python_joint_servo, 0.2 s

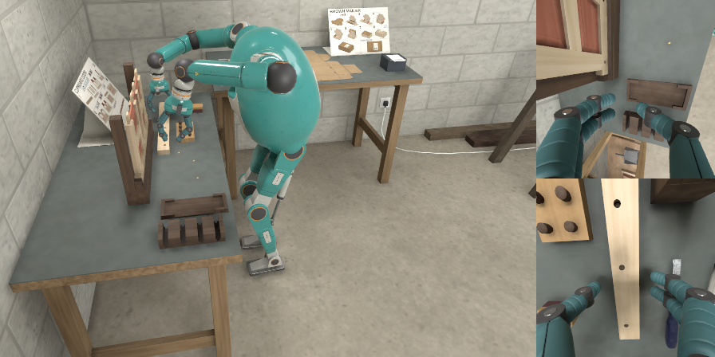R joints 67 63 -55 107 76 -90 57, 453 -244 835, -1 -3 -100, 100 -2 -1, 67, tips 0 -43 145, 12 42 147, -12 42 146. L joints 115 114 -95 126 96 -72 35, 399 400 1024, 29 0 -96, -96 2 -29, 27, tips 0 23 146, 12 -22 147, -12 -22 147. Torso joints 455. Base. Camera 349 1659 1703, -18 -80 -57, -98 21 1
right.servo_j([1.166, 1.103, -0.968, 1.873, 1.325, -1.571, 1.003])
right.gripper.move(0.067)
right.move_thumb(0.000, -0.043, 0.145)
right.move_index(0.012, 0.042, 0.147)
right.move_middle(-0.012, 0.042, 0.146)
left.servo_j([2.006, 1.989, -1.654, 2.205, 1.683, -1.254, 0.607])
left.gripper.move(0.027)
left.move_thumb(0.000, 0.023, 0.146)
left.move_index(0.012, -0.022, 0.147)
left.move_middle(-0.012, -0.022, 0.147)
torso.move(0.455)
base.move(0.000, 0.000, 0.000)

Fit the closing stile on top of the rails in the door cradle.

right.servo_j([1.216, 1.003, -0.983, 1.868, 1.308, -1.619, 1.091])
right.gripper.move(0.068)
left.servo_j([2.006, 1.989, -1.654, 2.205, 1.683, -1.253, 0.606])
left.gripper.move(0.028)
